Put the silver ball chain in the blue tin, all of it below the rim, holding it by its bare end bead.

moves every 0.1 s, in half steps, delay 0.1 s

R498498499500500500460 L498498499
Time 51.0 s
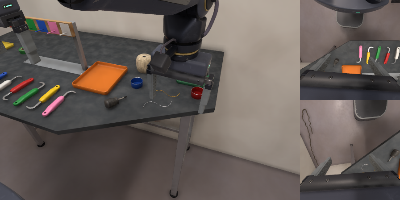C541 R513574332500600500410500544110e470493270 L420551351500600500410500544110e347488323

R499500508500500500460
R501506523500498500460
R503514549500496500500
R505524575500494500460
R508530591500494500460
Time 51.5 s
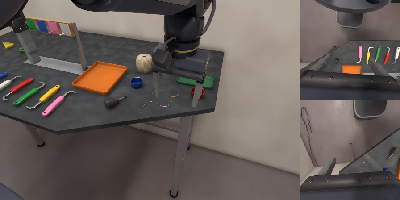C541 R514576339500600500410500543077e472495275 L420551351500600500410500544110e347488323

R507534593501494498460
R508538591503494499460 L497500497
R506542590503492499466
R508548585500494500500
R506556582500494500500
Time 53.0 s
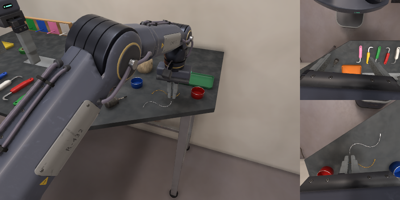C541 R519612383500600500404500529006e481532317 L420551351500600500410500544110e347487323

hold
hold
hold
R497496497
hold
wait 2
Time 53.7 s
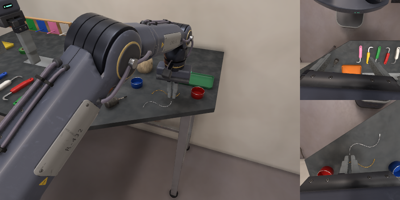C541 R518612382500600500404500529006e481531317 L420551351500600500410500544110e347487323

R499500497
R498504499
R499508502
R499510502
R500510500
R500510500
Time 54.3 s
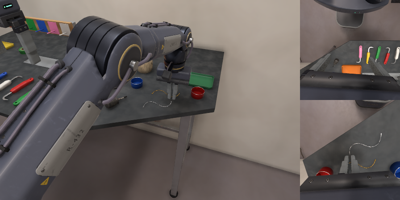C541 R519614383500600500404500529006e481533317 L420551351500600500410500544110e347487323

R500510500
R500510500
R500510500
R498508499
R498504499
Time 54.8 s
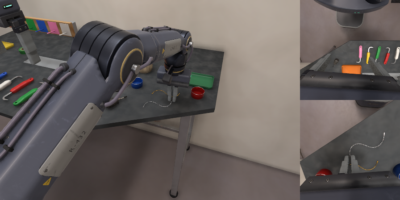C541 R519617383500600500404500529006e481535318 L420551351500600500410500544110e347487323

R498502499
R498502499
R498502499
R498504499498498499500
R498498499500500500500
hold
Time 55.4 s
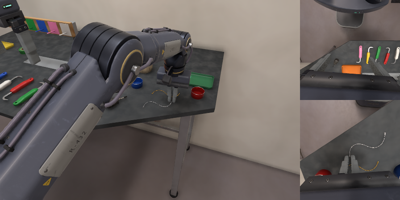C541 R519618383500600500404500529006e481536319 L420551351500600500410500544110e347487323

hold
R499498497
hold
hold
R499498497500498500497
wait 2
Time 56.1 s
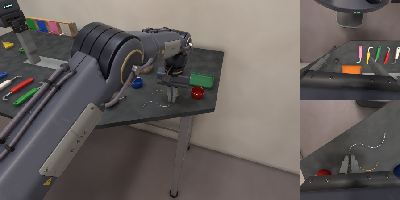C541 R519618383500600500404500529006e481535318 L420551351500600500410500544110e347487323

hold
hold
hold
R494494498
R487486496501500498500
R473470493
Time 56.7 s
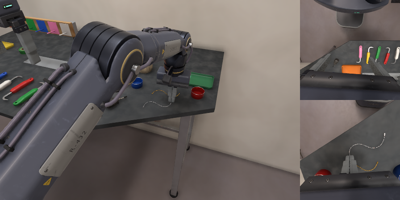C541 R518617383500600500404500528001e481535318 L420551351500600500410500544110e347487323

R456448487503500499500
R440430484504500499500
R430418481505500497500
R425412479507500498500
R429414481507500498500
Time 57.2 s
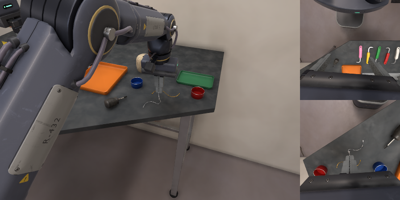C541 R505601380502600504404501528001e474518311 L420551351500600500410500544110e347487323

R435412485507500498500
R451412496507500498500
R466416512507500498500
R477420532507500498500
R483438551507500498500
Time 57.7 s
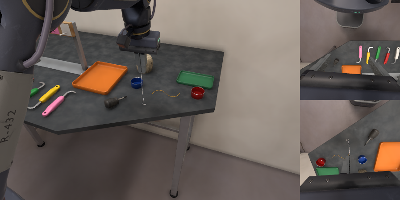C541 R492581379504599510404501529001e466504301 L420551351500600500410500544110e347488323

R481458570507500498500
R481476582507500498500
R480490586509500497500
R482498578509500497500
R482498566507500498500
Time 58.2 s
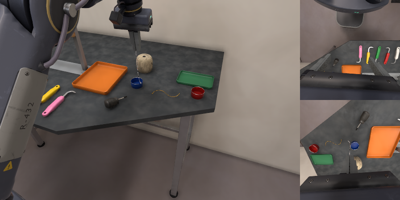C541 R488571398506598517404501529001e462512312 L420551351500600500410500544110e347488323

R487498551507500498500
R491500533
R496498518
R498498506
hold
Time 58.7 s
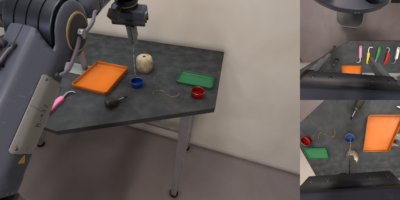C541 R485571410507598521404501529000e460524322 L420551351500600500410500544110e347487323

hold
hold
hold
hold
R500508500
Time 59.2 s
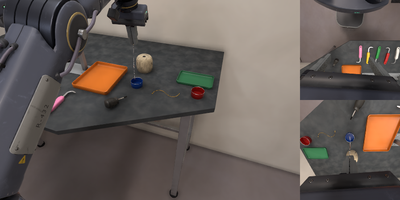C541 R485571410507598521404501529000e460524323 L420551351500600500410500544110e347487323

R499522502498500499500
R499544502496500501500
R499560502493500502500
R498568499492500504500
R499570497492500504500
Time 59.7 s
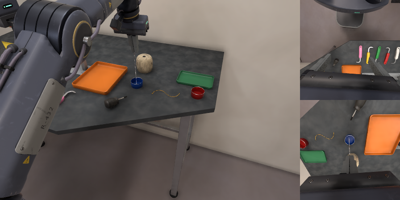C541 R485581411506598517404501529000e461528325 L420551351500600500410500544110e347487323

R499568496495500503500
R498572493493500502500
R496568492493500502500
R496570492493500502500
R498564493493500502500
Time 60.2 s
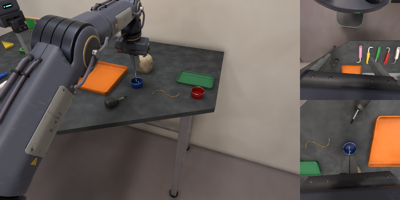C541 R485600410504599511404500529000e462535328 L420551351500600500410500544110e347487323

R498560493493500502500
R499546496495500503500
R497536495
R499524497
R499514497500500500500
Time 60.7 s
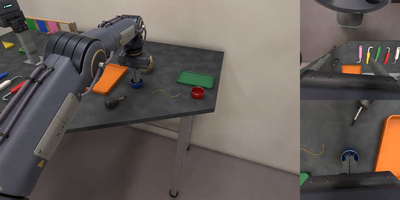C541 R485613410502600506404500529000e463543331 L420551351500600500410500544110e347487323

hold
hold
hold
R499498497500500500508
hold
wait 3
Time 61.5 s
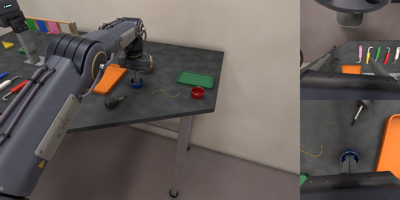C541 R485615410502600506404500529000e463544331 L420551351500600500410500544110e347487323

hold
R499496497
R499484497
R499468496
R498446493
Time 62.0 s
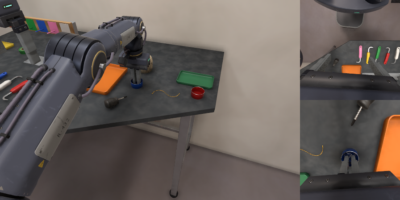C541 R484613409502600506404500529007e463543331 L420551351500600500410500544110e347487323

R496426488500500500538
R495408484
R494406481
R494418481
R495440484
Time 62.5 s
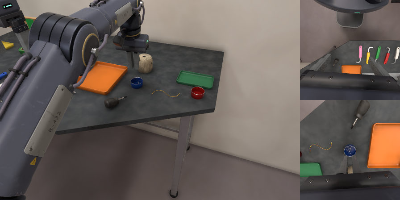C541 R484593406502600506404500529018e462534328 L420551351500600500410500544110e347487323

R497470491
R499490496
hold
hold
hold
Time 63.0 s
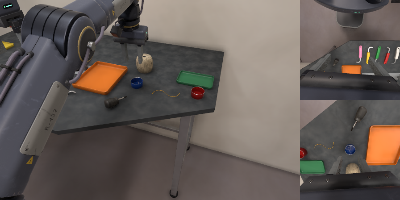C541 R483587405502600506404500529045e461530326 L420551351500600500410500544110e347487323

hold
hold
hold
hold
hold
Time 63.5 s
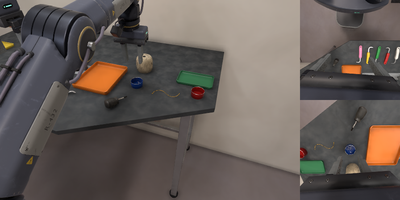C541 R483587405502600506404500529045e461530326 L420551351500600500410500544110e347487323

hold
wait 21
R499498497
done
